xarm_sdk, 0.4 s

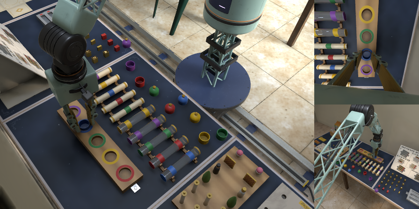R 981 151 52, 0 0 -100, 99 -14 0, 40. Base. Camera 1202 711 896, -43 -43 -79, -75 66 5
arm.set_servo_cartesian([980.8, 151.2, 51.8, -179.9, -0.1, 82.1])
arm.set_gripper_position(192)
base.move(0.0, 0.0, 0.0)

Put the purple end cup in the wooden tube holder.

arm.set_servo_cartesian([980.1, 151.1, 57.9, -180.0, -0.1, 82.1])
arm.set_gripper_position(249)
base.move(0.1, 0.0, 0.0)
